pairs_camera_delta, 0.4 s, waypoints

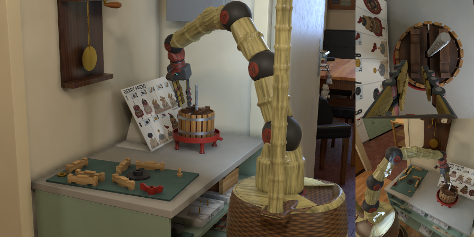R 31 -76 2419, 17 83 53, 88 11 -46, 27. Base. Camera 715, 0 -97 -24

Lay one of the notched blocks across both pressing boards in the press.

position x=-64 y=+30 z=-124 rotation rx=+0.0 ry=-15.0 rz=-3.3 grip=+13 | base forward=+0 left=+0 turn_left=+0.0
